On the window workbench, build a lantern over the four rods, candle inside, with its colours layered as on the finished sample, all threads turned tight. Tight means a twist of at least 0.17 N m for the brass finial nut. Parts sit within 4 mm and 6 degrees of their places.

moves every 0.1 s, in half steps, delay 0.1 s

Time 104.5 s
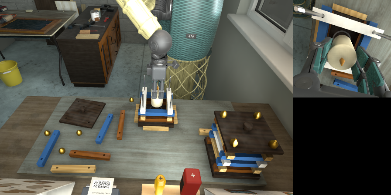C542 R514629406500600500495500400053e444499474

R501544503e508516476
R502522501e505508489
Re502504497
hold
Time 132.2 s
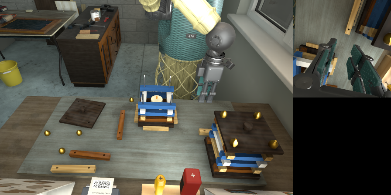C542 R561614383500600496496496400034e481494454

R580570482496500500500
R562584484
R542594486
R522598488497500498500e540550459
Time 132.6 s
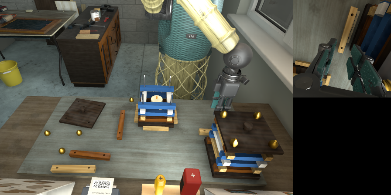C542 R576630379499600495496495400033e498502444

R508594491e527546465
R500576496e520538472
R498554496497500501500e513528482
R498530499e508516491
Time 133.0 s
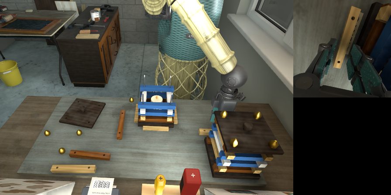C542 R578649377500600494495494400034e506512436

Re504504498
hold
R499500502
hold
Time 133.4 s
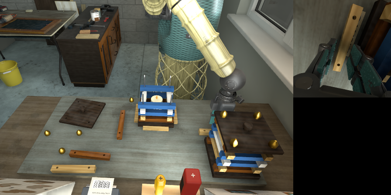C542 R578651377500600493496493400034e507514435

hold
hold
R499500502
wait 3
R498518496
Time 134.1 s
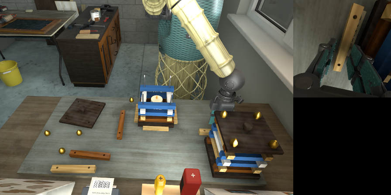C542 R578651378500600493496493400034e507514435

R496534495
R496540495
R498530496
R500516500
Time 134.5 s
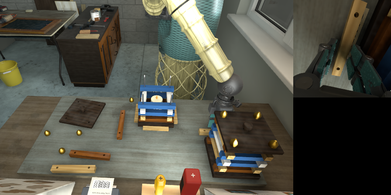C542 R577657377500600493496493400033e508517433

R502504501500498500500
hold
R500500500500500500467
hold
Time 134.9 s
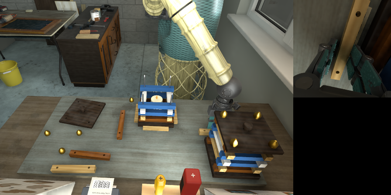C542 R577659376500600493496493400034e509519432

hold
hold
hold
hold
R501472503
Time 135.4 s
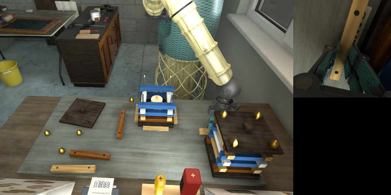C542 R577659376500600493496493400021e509519432

R500444504500502500500
R495432508501514498500
R489436514501526498500e482456529
R482442514501532498500
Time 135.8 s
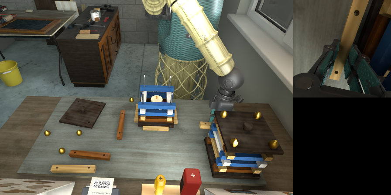C542 R577648378500600493489493401021e507512436

R478448517502536497500
R475450522502536497500
R471452524503536499500
R468454525503536499500
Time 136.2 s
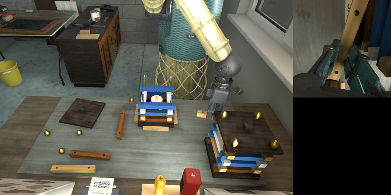C542 R572638381500600494466494406021e503502443

R466458524503534499500
R463460524503534499500
R461462528501536498500e477462537
R461462528501536498500e476464539
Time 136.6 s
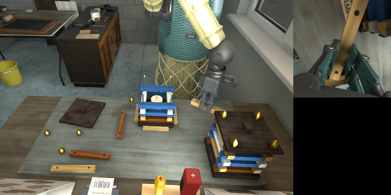C542 R564628387500600495440496420021e500492452

R460464529504536498500e481464542
R460466529504536498500e485464543
R461466528503534499500e485464543
R459466528502534501500e487464544
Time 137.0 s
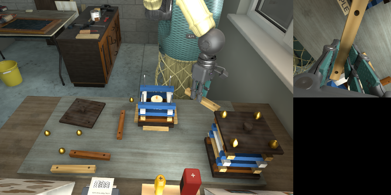C542 R555620394501600496421498439021e495484461

R459466528502536501500
R460466529503536499500
R460466529503536499500
R458468530503536499500
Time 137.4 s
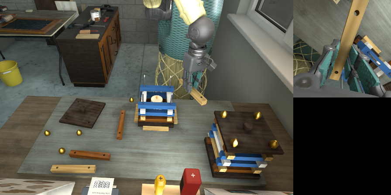C542 R547614399500600497409499459021e493476471

R459468528503534499500
R458470530502534501500
R458476530502534501500
R467494526503532499500
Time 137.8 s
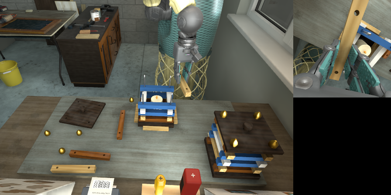C542 R537607406500600499401500488021e490469482

R475510517502528501500e504494512
R489512507502516501500e506498501
R497504501500506500500e503500499
hold
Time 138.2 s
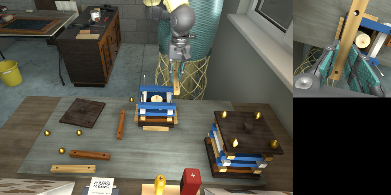C542 R532608409500600500400500505021e491467486

hold
R500500500
R497502501
R493502503
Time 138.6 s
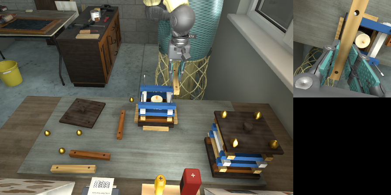C542 R532608409500600500400500505021e491467486

R489502503
R489504503
R490504501
R490502501
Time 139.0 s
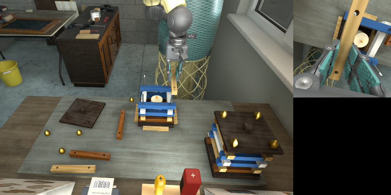C542 R530609410500600500400501505021e489467486

R492504502
R496508502
R500510500
R501510498
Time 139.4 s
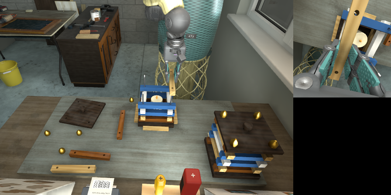C542 R528610410501600500400501505021e489468486

R500510500
R499510502
R502512501
R502510501
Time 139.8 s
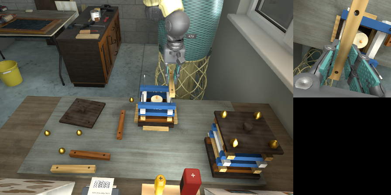C542 R528612410500600500400500505021e489468484

R502506501
hold
hold
hold
hold
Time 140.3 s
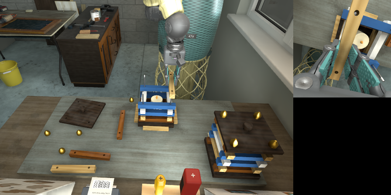C542 R528614410500600500400500505021e490469483

hold
R500518500
R500538500
R501550498
R501548498
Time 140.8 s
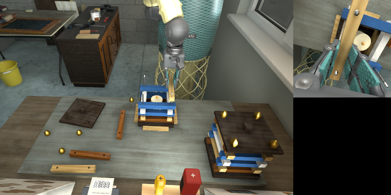C542 R528619410500600500400500505021e491470480

R500538500
R499526502500500500510
R499512502500500500508
R500502500
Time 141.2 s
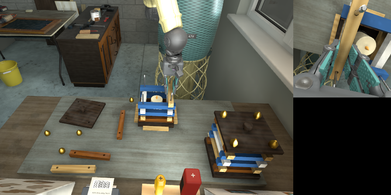C542 R528627410500600500400500505026e494473474

hold
hold
hold
R502472501500498500509e481492519
R500440500500494500500
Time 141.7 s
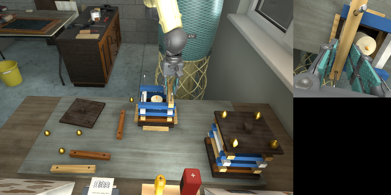C542 R528627410500600500400500505030e494473474

R493414496500484500500
R483406489500474500500
R463416469500470500500
R438438452500468500500
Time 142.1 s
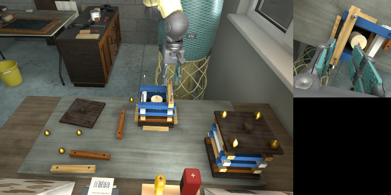C542 R527610409500600499400500493039e485469485

R421472441502468501500
R416498435502468501500e419548478
R417516433500468500500e423556468
R416526435500468500500
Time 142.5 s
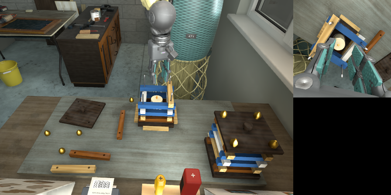C542 R512602397500600500405500470038e468475485

R416530438499468502500
R416530438499468502500
R417530436499468502500
R417530436499468502500
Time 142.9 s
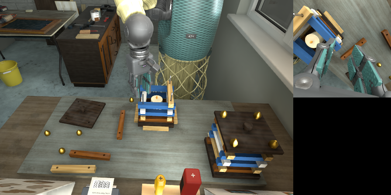C542 R493607383501600500415501448038e455488478

R417530436497468501500e450564471
R417528436498468499500
R417530436499468502500
R419530437499468502500
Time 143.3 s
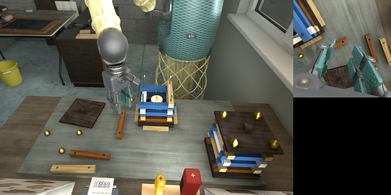C542 R477613371501600500428501431038e444501471

R419528437499466502500
R417528436497468501500
R417530436497468501500
R420532436499468502500e486574463
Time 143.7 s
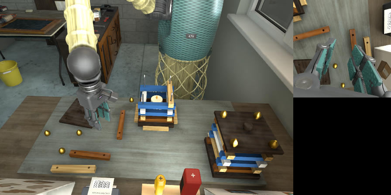C542 R457620355501600501449501414038e439515464

R422534437499468502500e492576460
R422542439497468501500
R429554444497468501500
R439566450499468502500
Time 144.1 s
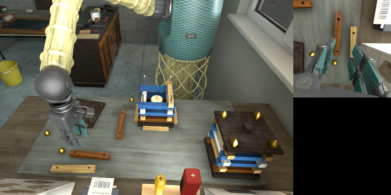C542 R439627342501600501471501404038e438531455

R458580462499468502500
R474584477496472502500
R490572489496480502500
R500552496499488502500
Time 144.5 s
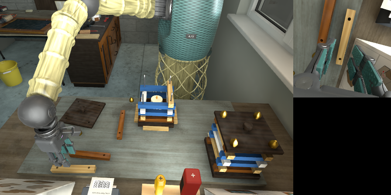C542 R428644333501600501494501400039e440548447

R506528499499494502500
R504510500
hold
hold
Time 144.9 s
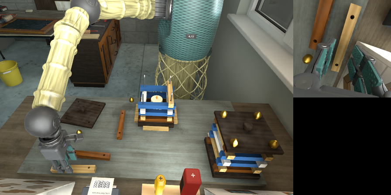C542 R428651333500600500500500400039e440552445

hold
hold
R503498499
hold
R504498500
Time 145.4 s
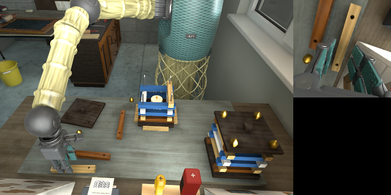C542 R428651333500600500499500400039e440552445

hold
hold
R500498500
R497508501
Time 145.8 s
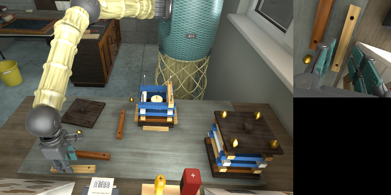C542 R429651333500600500499500400039e440552445

R494526501
R494538501e493532496
R498538499e497528498
R500526500
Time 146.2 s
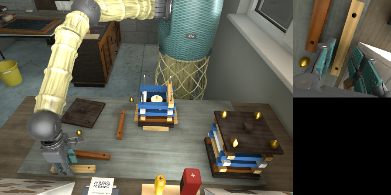C542 R428657333500600500499500400039e440556444

hold
hold
R502498501500500500462
hold
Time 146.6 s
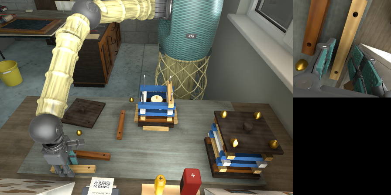C542 R428659333500600500499500400039e440558444

hold
hold
hold
hold
R502468501
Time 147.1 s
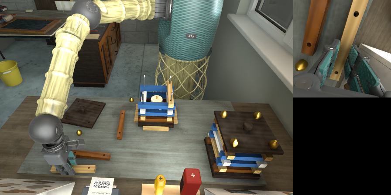C542 R428659333500600500499500400021e440558444

R503436502500502500500
R509410508500514500500
R517404518500528500500
R530408531500536500500
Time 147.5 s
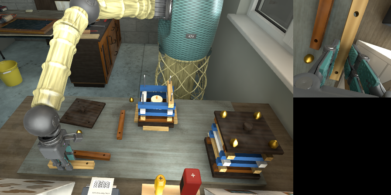C542 R428648333500600500495500400021e439550446

R542420545501538498500e485420543
R552432556501538498500e484422549
R558444562503538499500e491424549
R566456568503538499500e496426547
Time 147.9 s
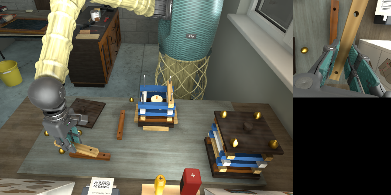C542 R436631342500600499468499405021e436532456

R570464570503538499500
R571468571501538498500
R571470571501538498500
R570472572503538499500
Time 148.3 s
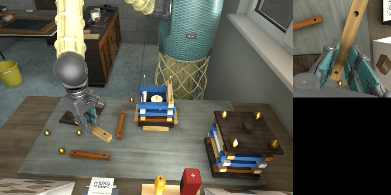C542 R451623357500600499443499418021e436516466

R569470571503538499500e518438539
R571470571500538500500e519440541
R571470571501538498500
R570472572503538499500
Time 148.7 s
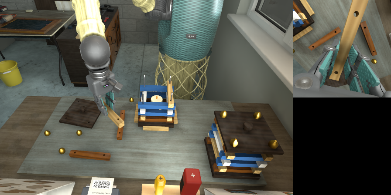C542 R466617373500600499422499438021e440502475

R571472571503536499500
R571470571501536498500
R571470571501538498500e544440539
R569472571502538501500e548442537
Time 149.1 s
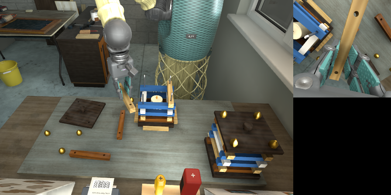C542 R480610388500600499408500461021e449487484

R570476570502538501500
R571480568501536498500
R566488565501534498500
R547504549501528498500
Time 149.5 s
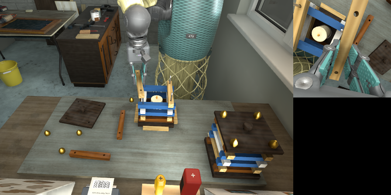C542 R495605404500600499401500489021e460475493

R530520528501522498500
R514518511
hold
R501500503500500500500
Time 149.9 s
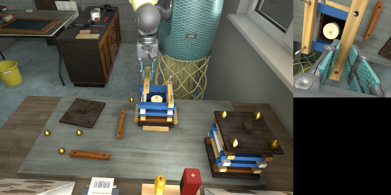C542 R502607411500600500400500505021e468470494

hold
hold
R497500498
R491502499
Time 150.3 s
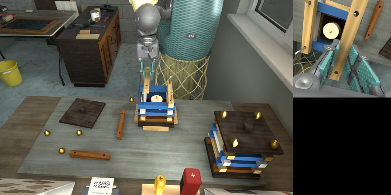C542 R502608411500600500400500505021e468470494

R489502503
R489504503
R490504501
R491504499e486508500
